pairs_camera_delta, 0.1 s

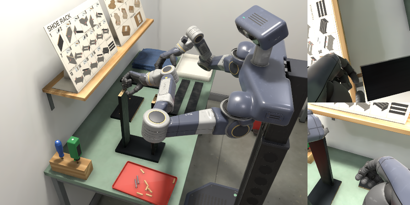R 55 -148 1355, -16 97 16, -95 -19 25, 50, tips 15 14 125, 21 79 125, 4 79 126, -12 80 122, -28 82 109. L -140 -51 1235, -79 62 4, 46 62 -63, 7, tips 18 -32 106, 18 -63 108, 7 -44 74, -10 -40 66, -22 -39 60. Base. Camera 1093, 0 -79 -62

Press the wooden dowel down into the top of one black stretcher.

R: position x=-3 y=+0 z=+1 rotation rx=-0.1 ry=+0.1 rz=-0.2 thumb thumb_x=+1 thumb_y=+0 thumb_z=+0 index index_x=+0 index_y=+0 index_z=+0 ring ring_x=+0 ring_y=-1 ring_z=+0 little little_x=+0 little_y=+0 little_z=+0 | L: position x=-1 y=+18 z=+14 rotation rx=-2.7 ry=+1.3 rz=-1.4 grip=-1 thumb thumb_x=+0 thumb_y=+0 thumb_z=+0 index index_x=+0 index_y=+0 index_z=+2 middle middle_x=+0 middle_y=+0 middle_z=+0 ring ring_x=+0 ring_y=+0 ring_z=+0 little little_x=+0 little_y=+0 little_z=+0 | base forward=+0 left=+0 turn_left=+0.0
